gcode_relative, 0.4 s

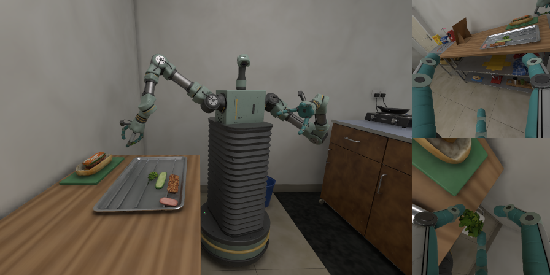R 16 -693 93, -34 -46 -82, -94 15 31, 58, tips 0 -39 146, 28 16 146, -33 20 146. L 420 71 256, 24 -93 -27, -95 -28 12, 142, tips 0 82 147, 71 -41 147, -71 -41 147. Base. Camera 1172 -647 389, -91 33 -24, 34 94 1

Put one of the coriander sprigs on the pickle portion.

T1 G91 G1 X50.0 Y-61.5 Z26.0 A-5.0 B2.1 C5.8 S42.6
T2 G91 G1 X0.4 Y0.0 Z-0.2
